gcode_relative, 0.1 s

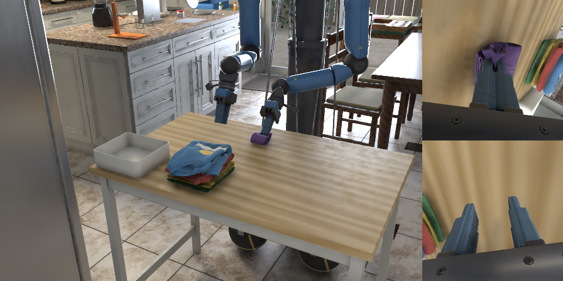R 440 -174 856, 42 1 -91, -91 0 -42, 40. L 389 -5 812, 79 1 -62, 62 1 79, 4. Base. Camera 1888 572 1505, -80 -44 -41, -47 88 -3

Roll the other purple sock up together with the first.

T1 G91 G1 X2.7 Y3.2 Z-0.5 A0.0 B1.6 C-0.3 S39.8
T2 G91 G1 X0.0 Y0.0 Z0.0 A0.0 B0.0 C0.0 S1.1
